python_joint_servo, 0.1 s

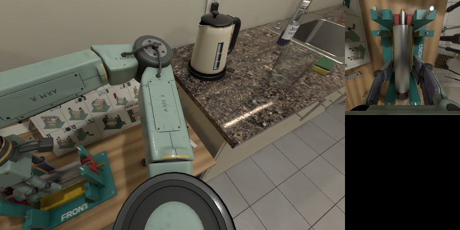R joints -6 103 -72 129 -69 96 -162, 333 333 930, 1 0 -100, -87 -49 -1, 52. Torso joints 617. Base. Head 2 52. Camera 231 2 1340, 62 2 -79, 3 -100 0
arm.servo_j([-0.096, 1.789, -1.249, 2.243, -1.203, 1.683, -2.827])
arm.gripper.move(0.052)
torso.move(0.617)
base.move(0.000, 0.000, 0.000)
head.move(0.027, 0.907)

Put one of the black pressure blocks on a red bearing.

arm.servo_j([-0.109, 1.840, -1.180, 2.188, -1.127, 1.722, -2.791])
